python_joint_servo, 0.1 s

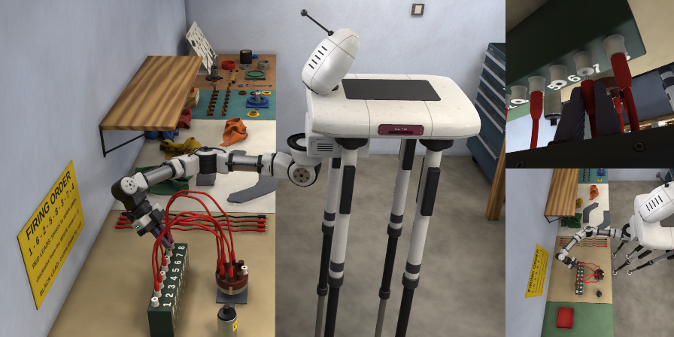R joints 13 88 -81 71 125 -105 -95, 686 279 161, -61 21 -77, -34 -94 1, 12. Torso joints 662. Base. Camera 344 1630 1202, 4 -87 -49, -100 -5 0
arm.servo_j([0.235, 1.534, -1.409, 1.244, 2.185, -1.827, -1.649])
arm.gripper.move(0.012)
torso.move(0.662)
base.move(0.000, 0.000, 0.000)

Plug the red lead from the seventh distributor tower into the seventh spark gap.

arm.servo_j([0.236, 1.525, -1.413, 1.247, 2.175, -1.821, -1.651])
arm.gripper.move(0.001)
